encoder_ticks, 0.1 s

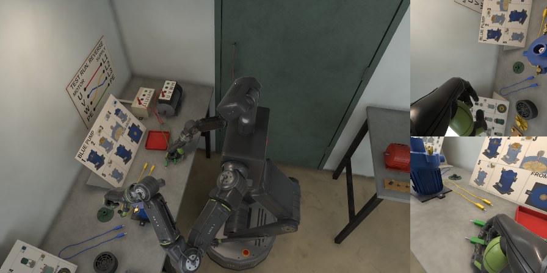R joints 6 28 -29 119 37 -62 31, 384 -53 797, -12 48 -87, 96 29 2, 1, tips 18 36 104, 18 60 106, 7 44 65, -10 40 58, -21 40 53. L joints 61 69 -14 117 65 -101 -14, 441 418 1171, 28 50 -82, -87 49 0, 8, tips 17 -30 106, 18 -64 108, 6 -43 75, -10 -40 66, -21 -39 60. Torso joints 406. Base. Camera -5 792 2220, 15 -59 -80, -98 -21 -3
2111,2369,1722,3407,2471,1348,2405,1,18,36,104,18,60,106,7,44,65,-10,40,58,-21,40,53,2737,2828,1885,3379,2787,902,1884,8,17,-30,106,18,-64,108,6,-43,75,-10,-40,66,-21,-39,60,406,0,0,2048

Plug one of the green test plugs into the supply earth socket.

2110,2373,1724,3409,2474,1345,2406,0,20,50,97,22,44,97,7,44,63,-10,41,56,-21,41,51,2738,2827,1884,3379,2786,901,1884,8,17,-31,106,18,-64,108,6,-43,75,-10,-41,66,-22,-39,59,406,0,0,2048
